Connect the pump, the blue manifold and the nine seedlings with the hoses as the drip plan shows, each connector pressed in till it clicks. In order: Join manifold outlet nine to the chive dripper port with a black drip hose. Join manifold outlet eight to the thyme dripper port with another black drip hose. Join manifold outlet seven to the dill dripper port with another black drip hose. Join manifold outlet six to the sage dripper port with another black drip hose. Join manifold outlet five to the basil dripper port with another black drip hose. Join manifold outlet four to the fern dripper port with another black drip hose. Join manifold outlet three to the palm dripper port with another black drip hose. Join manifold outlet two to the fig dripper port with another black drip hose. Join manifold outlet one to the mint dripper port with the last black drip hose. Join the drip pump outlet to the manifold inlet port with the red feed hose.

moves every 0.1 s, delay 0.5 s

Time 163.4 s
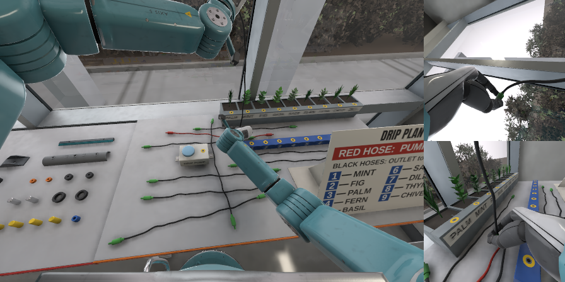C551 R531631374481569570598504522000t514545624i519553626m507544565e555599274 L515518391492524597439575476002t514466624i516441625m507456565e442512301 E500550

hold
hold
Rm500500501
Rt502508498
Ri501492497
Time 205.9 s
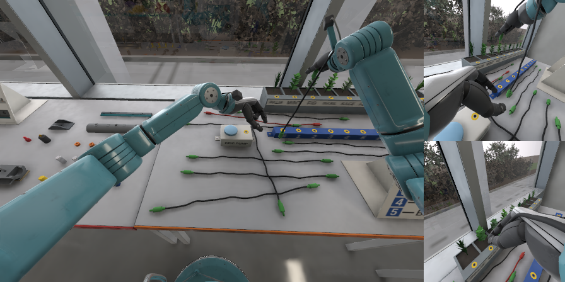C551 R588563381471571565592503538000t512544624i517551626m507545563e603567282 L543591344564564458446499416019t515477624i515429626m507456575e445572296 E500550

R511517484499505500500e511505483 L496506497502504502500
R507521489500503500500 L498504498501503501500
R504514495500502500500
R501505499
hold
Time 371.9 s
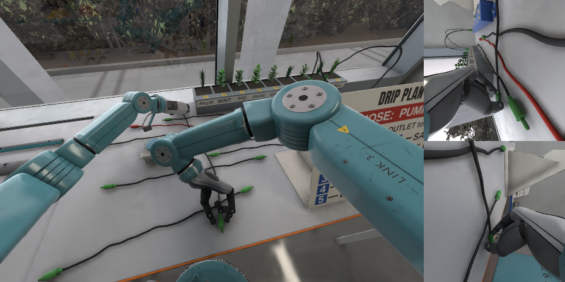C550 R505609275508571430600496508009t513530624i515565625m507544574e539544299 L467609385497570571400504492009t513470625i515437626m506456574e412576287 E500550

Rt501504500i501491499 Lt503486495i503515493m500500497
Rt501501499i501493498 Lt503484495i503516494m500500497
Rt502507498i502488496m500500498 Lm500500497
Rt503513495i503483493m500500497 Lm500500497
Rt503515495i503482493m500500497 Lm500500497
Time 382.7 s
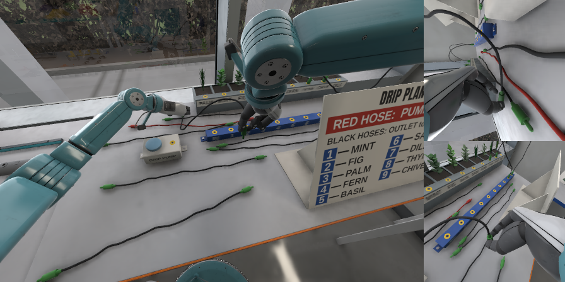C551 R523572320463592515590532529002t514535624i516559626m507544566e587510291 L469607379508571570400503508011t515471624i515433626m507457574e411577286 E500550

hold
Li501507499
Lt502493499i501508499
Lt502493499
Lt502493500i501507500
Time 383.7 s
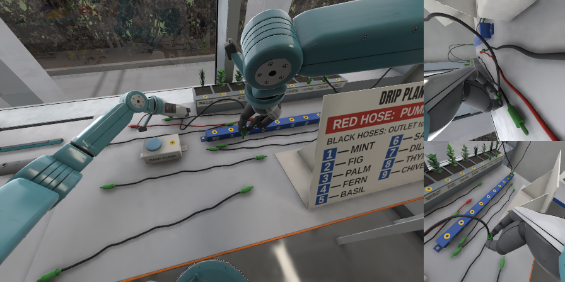C550 R523572320463591515590532529002t515535624i516559626m507544566e587510291 L469608379508570571400503508002t514466625i515440626m507457574e411578286 E500550

Lm500500497
Lm500500497
hold
Lt502484495m500500497
hold
R500499501 L499502500
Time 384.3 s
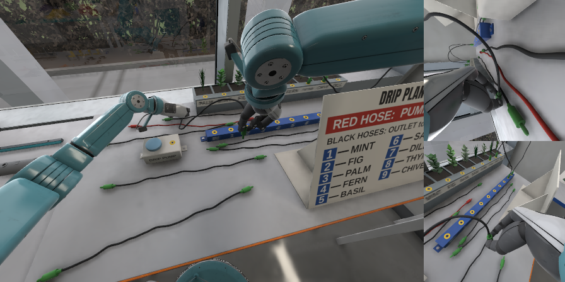C551 R523572320463591515590532529002t515535624i516559626m507544566e587510291 L469608379508570571400504508001t514465624i516442625m507457571e411578286 E500550

R498489504500499500500 L502492497498499500500t502485495i502515494m500500497
R497477510501497499500 L505477493497498499500t502486496i502514495
R501472518502494497500 L510462490494497497500t502490497i502510497m500499498
R509474525501490494500 L513458488489496495500t501494498i501506498
R517482530501487492500 L512463490486495495500
R522491532501486491500 L511471491485495494500m500500501e504481512
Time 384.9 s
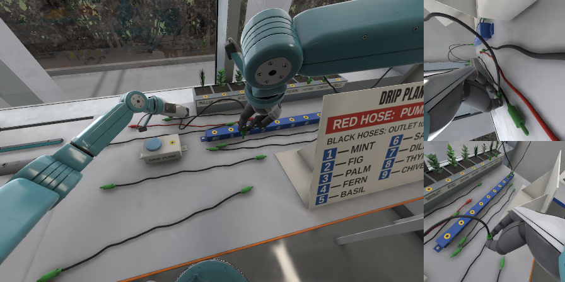C551 R523571321463592515590532529002t515535624i516559626m507544566e587510291 L469608379508571570400504508001t514465624i516442626m507456566e411578286 E500550

R526494531501486493500t502507499i501492498m500500499 L511476492484495494500m500500502
R528491530502486495500t502508498i501491497 L511480492484494494500
R530487529503487496500t502509498i501490497m500501498e518500491 L512483493484494494500
R530482528503488497500t501508497i501492497e517499490 L512485493484494494500
R530478528503489499500t501506498i501495498e517500490 L513486493484493494500
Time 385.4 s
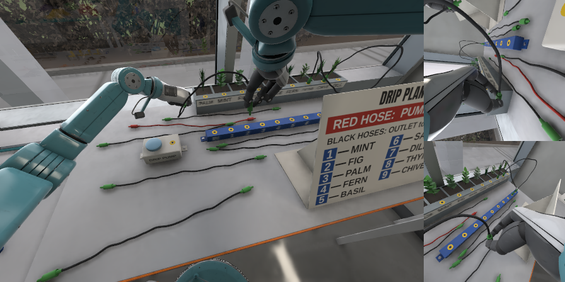C551 R527559332469595511587523544002t515535624i516559626m507544566e587506289 L474590373508581558401511499002t514466624i516442625m507455563e410571289 E500550

R531476527504489501500e517501490 L513488493485493494500
R532473526504490502500m500500501 L513489493485493494500
R532472525504491502500i500493498 L513491493485493494500
R532471526505491503500 L514492493485493494500
R532473525506492504500i501493498 L515493493485492494500
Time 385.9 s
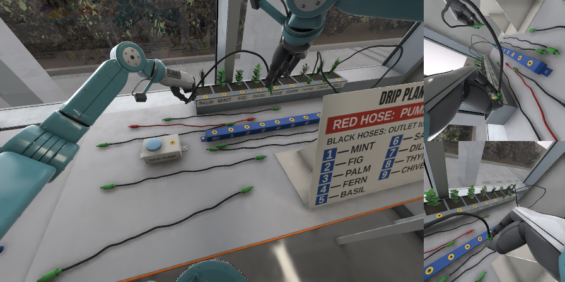C551 R543553348475597507575515564002t515535624i516559626m507545565e595507285 L481581368513594533403519484002t514466624i516442625m507455565e415564294 E500550

R531477524506493505500t501507498i501492498 L517494493485492494500
R528483524506493505500t501508498i501491498m500500499 L518496494485493494500
R518491517504495503500t502510497i502490497m500500498 L513498496490495496500
R507497507t502511497i502488496 L505499498496498498500
Rt502510497i502490496
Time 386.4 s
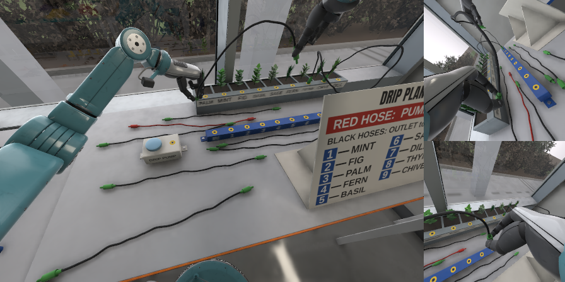C551 R560538362469595509562512578002t515535624i516559626m507545565e602508281 L488576363521597508409522465002t514466624i516442625m507455565e420560297 E500550

Rt501506498i501494498
Ri501495499
Rt501506499m499500501
Rm499500502
Rt501505499 L499500500
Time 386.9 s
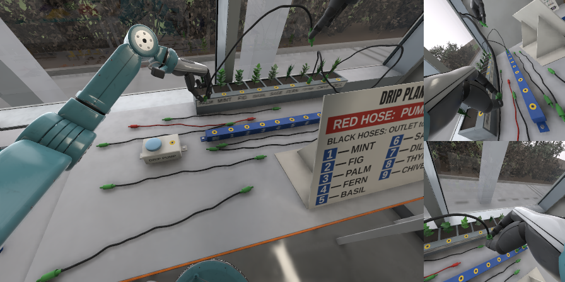C551 R569532370463592512554511583002t515535624i516558626m507545564e604510281 L495574360528596493414521453002t514466624i516442625m507455565e425559298 E500550

hold
R499500500
hold
hold
hold
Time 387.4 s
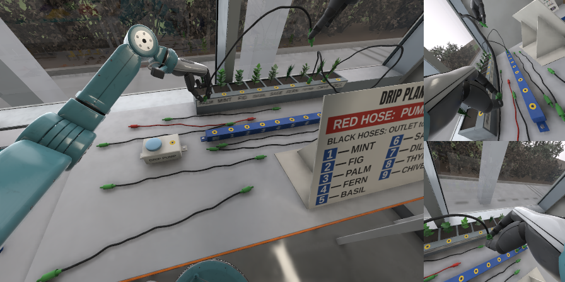C551 R569532370463592513554510583002t515535624i516559626m506545565e604510281 L494574360528596493414521454002t514466624i516442625m507455565e424559298 E500550

hold
B501496500
B503487501
B506477501
B508467502
B511458502
B513450503
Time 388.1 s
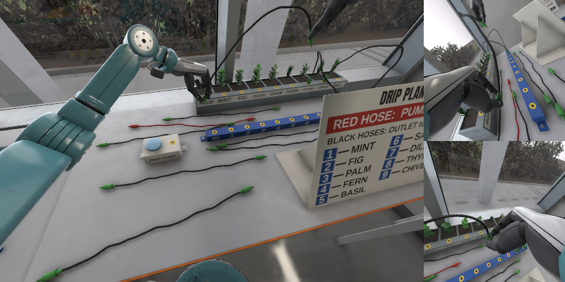C551 R569532370463592513554510583002t515535624i516559626m506545565e604510281 L494574360528596493414521454002t514466624i516442625m507455565e424560298 E500550

B514444503
B514441503
B515438503
B516437503
B516439503
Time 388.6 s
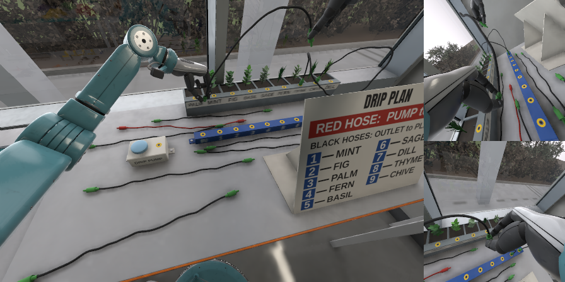C550 R569532370464592513555510583002t515535624i516559626m506545565e604510281 L494574360528596493414522454002t514466624i516442625m507455565e425560298 E500550

B515442503
R499499499 B513446503
B512452503
B510459502
B508468501
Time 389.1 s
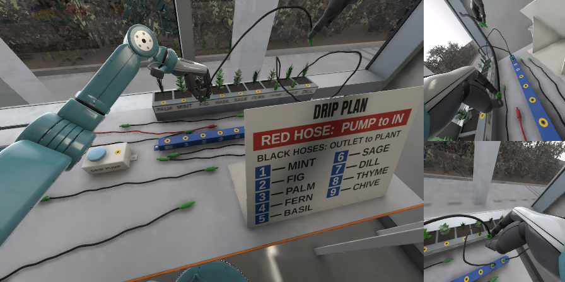C551 R569532370463592513555510583002t515535624i516559626m506545565e604510281 L494574360528596493414521454002t514466624i516442625m507455565e424560298 E500550

B506478501
B503488501
hold
hold
hold
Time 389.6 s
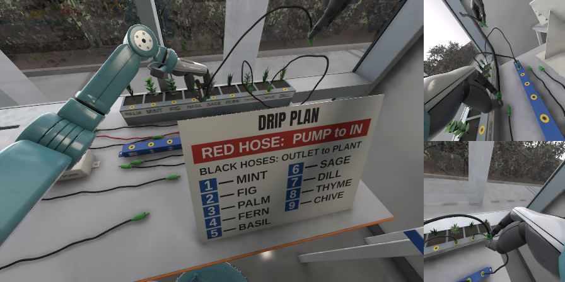C551 R569532370463592513554510583002t515535624i516559626m506545565e603510281 L494574360527596493414521454002t514466624i516442625m507455565e424559298 E500550

hold
hold
hold
hold
hold
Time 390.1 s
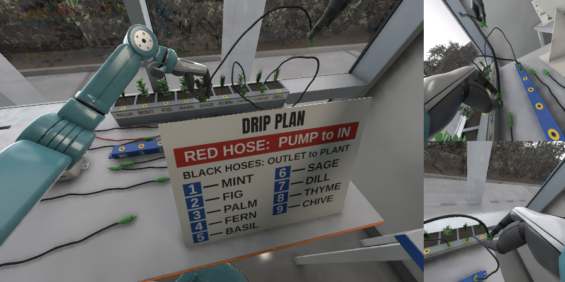C551 R569532370463592513554510583002t515535624i516559626m506545565e604510281 L494574360528596493414521454002t514466624i516442625m507455565e424559298 E500550

R508500509502498503500 L509500498495497498500
R516502518505496505500 L518500495489494496500
R520509523507496507500 L525501494486493494500
R518516523508496508500 L527503494486493494500
R514525522509496509500t501507498i500492498 L530505494486492494500
R511535522509498510500t501508497i501491497m500500499 L533507493486492494500
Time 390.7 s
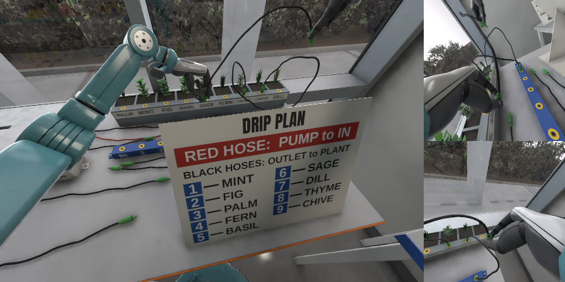C551 R569532370463592513554510583002t515535624i516559626m506545565e604510281 L494574360528596493414521454002t514466624i516442625m507455565e424560298 E500550

R508542521509499511500t501509497i501490497 L534508494487492494500
R505546518509500510500t502510497i502489496m500500498e510530498 L533510495489493495500
R502548516509500509500t502512496i502489496e507529499 L531513495490494496500
R501548515508500508500i502488496e503530500 L529515494490494496500
R500546513507500507500m500500499e500529502 L524518495492495496500
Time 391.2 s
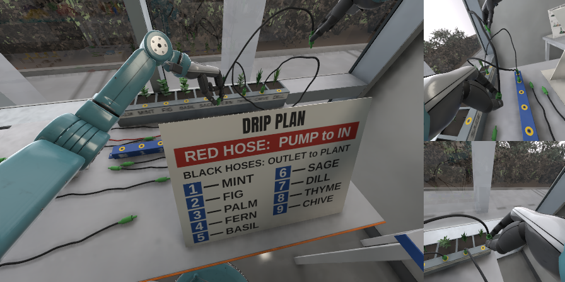C551 R577538381451585520547506588002t515535624i516559626m506545565e607519282 L507575357538589475423516439002t514466624i516442625m507455565e432561299 E500550

R498542510505500506500t501510497i501490497e497526503 L519521496494496496500
R496535507504499504500t501506498i501493498e495521503 L513522496495496497500
R496528505503499502500t501505499i501494498m500500501 L509520496497497498500
R498516503 L504513498
R499506501m500499502 L501505499499500500500
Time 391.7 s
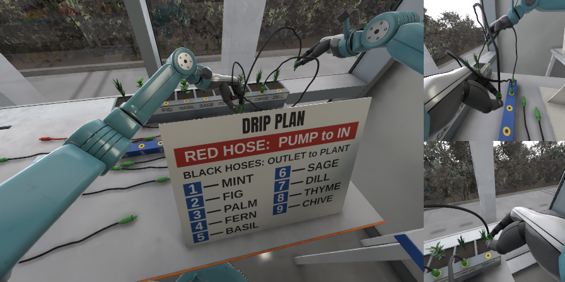C551 R579561391437571532545500589001t515535624i516558626m506545564e610535282 L525581353549579463432508427002t514466624i516442625m507455565e443565298 E500550

hold
hold
hold
R500499500
R500500500t501508498i500493498m500500501
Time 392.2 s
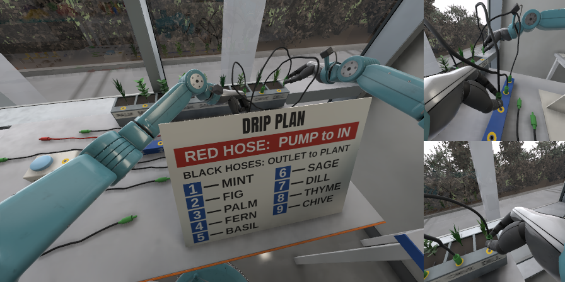C551 R578578395433565535544498590002t515534624i516559626m506545564e608545284 L531591351555573460436505423002t514466624i516442625m507455565e446570296 E500550

R497504502498500501500t502509497i501492497m500501500
R494508503497500502500m500501499
R494509503497500501500i501491497m500501498
R497509501t501508498
R499508501 L500500500
R500507500
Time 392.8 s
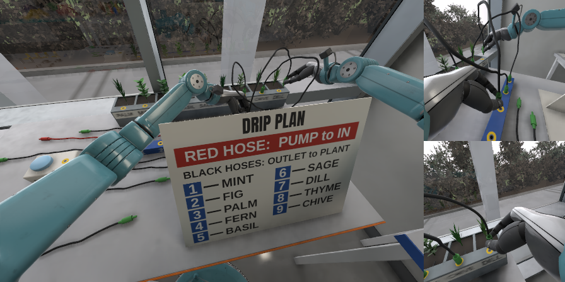C551 R577578395433565535544497590002t515535624i516559626m506544565e608545284 L532591351555573459436505423002t514466624i516442625m507455565e447570296 E500550

R500506500
R500506500
R500505500
R500505499
Rt501511497i502490497m500500499
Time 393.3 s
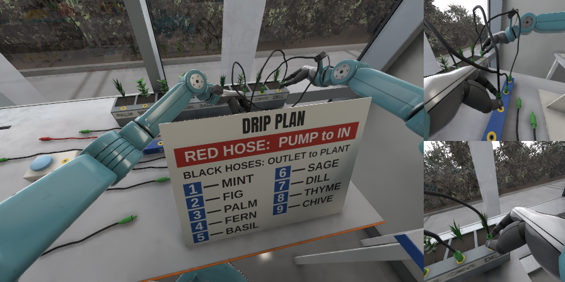C551 R575582396432565533544501590002t515535624i516559626m506545564e606547286 L531591351555573459436505423002t514466624i516442625m507455565e447570296 E500550

R500504500499500500500t501512496i502488496
Rt500514495i502486495
Rt501515494i503484494
Rt501517494i503482494
Rt501519492i503480492
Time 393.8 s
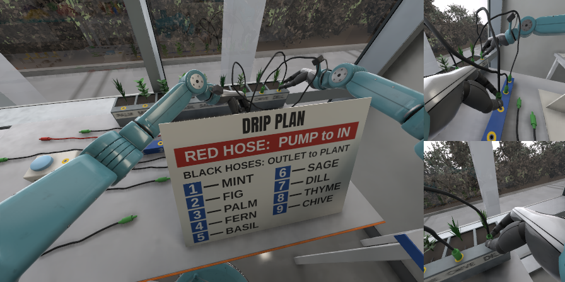C551 R575585396432565533544501590002t515535624i516559626m506545564e606549286 L531591351555573459436505423002t514466624i516442625m507455565e447570296 E500550

R500506499t501521492i503478491
R500510499
R500510499
hold
R500503500
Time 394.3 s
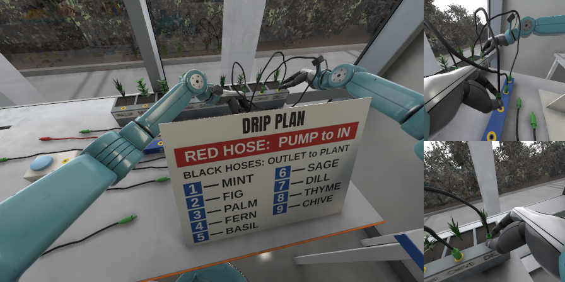C551 R575585396431565533544502590001t515536624i517559626m506545563e605549286 L531591351555573459436505423002t514466624i516442625m507455565e447570296 E500550

R500500501t501517494i503482493
R500499501t500506498i501493498
Rt500499500i500501500
Rt500499500
Rt500499500i499502500
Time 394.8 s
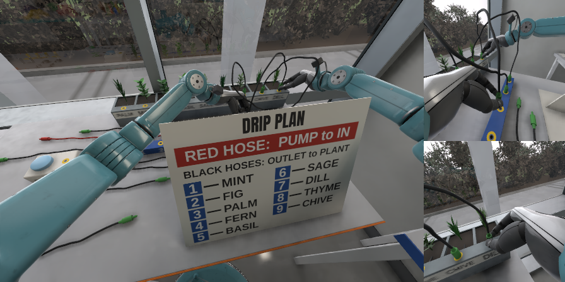C550 R575586396431565533545501589000t515536624i516558626m506545563e605550286 L531591351555573459436505423002t514466624i516442625m507455565e447570296 E500550

Rt500498500i499502500
Rt500496500i499505500m500500501
Rt501494500i500504499m500499505
Rt501497500i500502499m500499504
Rt500499500m500499507
Rm500500504
Rm500501504
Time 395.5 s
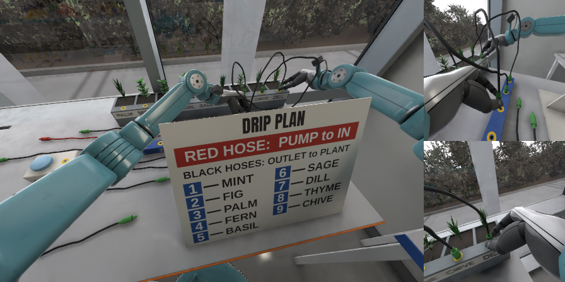C551 R575585396432565533544502590004t515534624i516561626m506545563e605549286 L531591351555573459436505423002t514466624i516442625m507455565e447570296 E500550

Rm500500502
Rm500500502
Rm500500502
Rm500500502
L501503499t502490497i501509497
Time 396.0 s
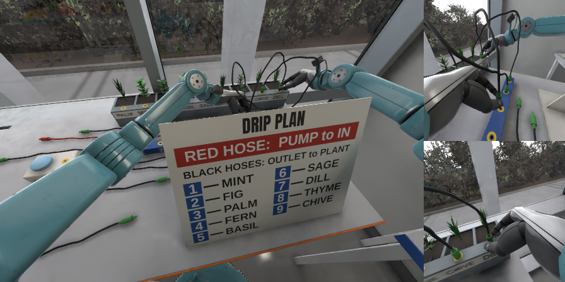C551 R575585396432565533544502590010t515529624i516565625m506544570e605549286 L531591351555573459436505423002t514466624i516442625m507455565e447570296 E500550

Rm500500502 L503507497501500499500t503486496i502512496m500500499
L505510496502500498500
L503510497m500500498
L501509498t502487496
L500508499
L500507500
L500506500
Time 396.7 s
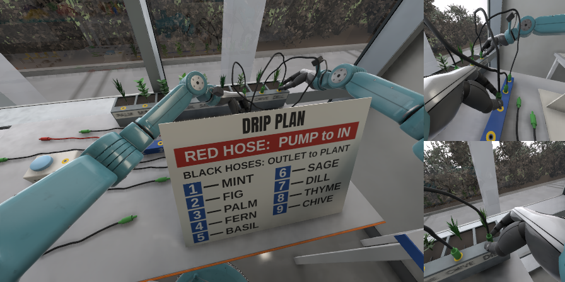C551 R575585396432565533544502590010t515530624i516565625m506544574e605549286 L532592350555573459436505423002t514466624i516442625m507455565e447571295 E500550

L500505500
L500505499
Lt501485495i503515495
L500504500t501482494i503518493
Lt501480493i503520492
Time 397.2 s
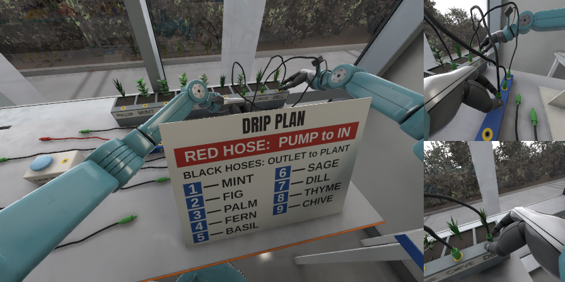C551 R575585396432565533544502590010t515530624i516565625m506544575e605549286 L533597349556573460436507423001t515465624i516442625m507455563e447574294 E500550

Lt501477491i503522490
Lt502475490i504524489
Lt502474489i505525488
hold
L499507499
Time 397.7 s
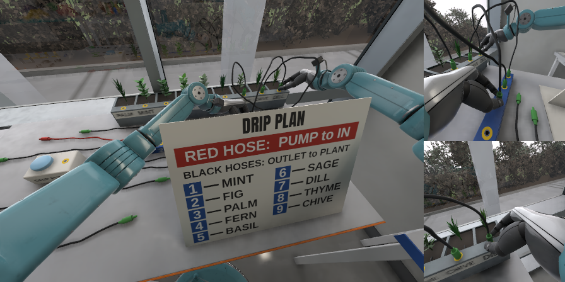C551 R575585396432565533544502590010t515530624i516565625m506544575e605549286 L533598349556573460436507423001t515465624i517442626m507455563e447575294 E500550

L499510499
hold
hold
L501503500
L501500500t501482494i503518493
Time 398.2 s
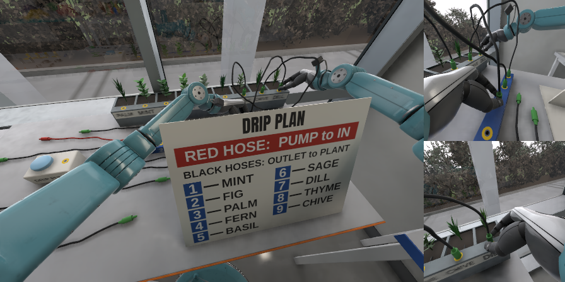C551 R575585396432565533544502590010t515530624i516565625m506544575e605549286 L533598349556572460436507423000t515464624i516443625m507455563e447575294 E500550

L501500500t500494498i501505498
Lt500501500i500499500
Lt500501500i500499500
Lt501502500i500498500
Lt500502500
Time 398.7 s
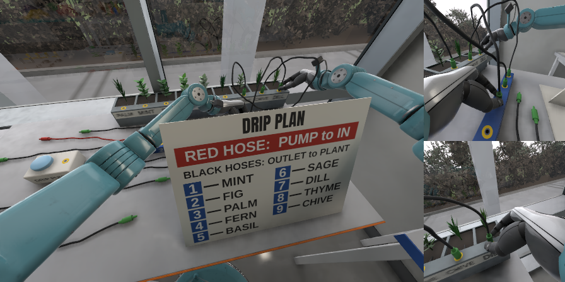C550 R575585396432565533544502590010t515530624i516565625m506544575e605549286 L533599349557572460437508423000t515464624i516443625m507455563e447575293 E500550

Lt500504500i499496500m500500502
hold
Lm499501507
Lm499501504
hold
Lm500501504
